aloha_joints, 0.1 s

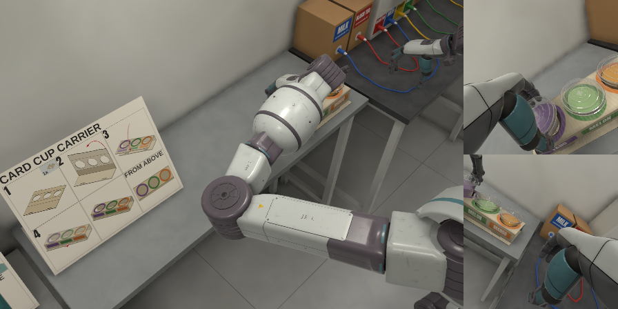R joints 66 80 -35 128 59 -62 39, 638 -359 970, 9 1 -100, 98 16 9, 75, tips 21 10 153, 30 106 155, 6 105 155. L joints 103 34 -72 112 43 -95 76, 749 44 953, 0 1 -100, -99 -13 0, 83, tips 21 -8 153, 30 -113 155, 5 -108 154. Torso joints 399. Base. Camera -16 805 1982, 53 -38 -76, -58 -82 0
[1.797, 0.602, -1.265, 1.951, 0.744, -1.661, 1.324, 0.69, 0.021, -0.008, 0.153, 0.030, -0.113, 0.155, 0.005, -0.108, 0.154, 1.159, 1.392, -0.607, 2.234, 1.036, -1.088, 0.688, 0.63, 0.021, 0.010, 0.153, 0.030, 0.106, 0.155, 0.006, 0.105, 0.155, 0.399, 0.000, 0.000, 0.000]

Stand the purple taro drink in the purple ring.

[1.784, 0.608, -1.286, 1.953, 0.725, -1.639, 1.337, 0.57, 0.022, -0.021, 0.153, 0.030, -0.106, 0.156, 0.006, -0.104, 0.154, 1.159, 1.393, -0.607, 2.234, 1.035, -1.087, 0.688, 0.63, 0.021, 0.010, 0.154, 0.030, 0.106, 0.155, 0.006, 0.105, 0.155, 0.399, 0.000, 0.000, 0.000]
